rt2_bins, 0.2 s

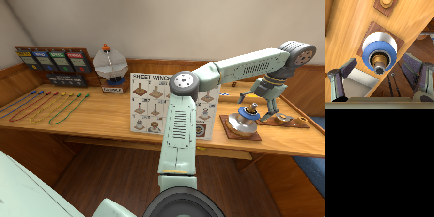R 750 -184 985, 0 0 -100, -65 -76 0, 111. Base. Camera 232 35 1338, 67 31 -67, 42 -91 0

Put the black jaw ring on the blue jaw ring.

0 112 125 149 123 125 132 19 128 128 128
